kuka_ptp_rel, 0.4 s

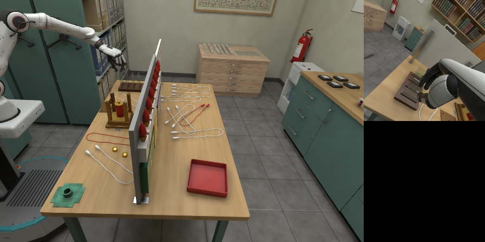R joints -54 32 81 -67 58 68, 595 515 154, 15 -1 -99, 99 -2 15, 18, tips 22 46 177, 34 86 178, 9 87 178, -14 57 94, -30 55 85. Torso joints 471. Base. Camera 993 -990 753, 5 82 -57, 100 -2 6

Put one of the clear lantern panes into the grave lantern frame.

PTP_REL {A1 0.03, A2 1.55, A3 1.49, A4 -1.86, A5 -2.53, A6 4.03}
GRIP(17.9)
